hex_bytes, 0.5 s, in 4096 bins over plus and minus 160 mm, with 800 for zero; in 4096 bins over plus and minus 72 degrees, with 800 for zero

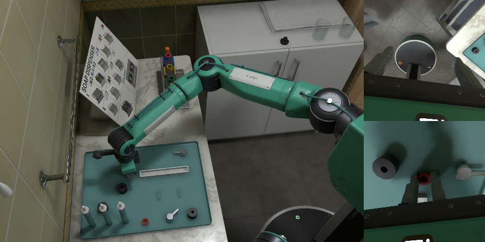R -194 1157 645, -1 100 0, -29 0 96, 22. L 141 814 174, 0 100 0, -57 0 83, 110. Base. Camera 1175, 0 79 61, 100 0 0

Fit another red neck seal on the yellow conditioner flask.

7399235AF8017FB814E3A800800800800800800000800800800
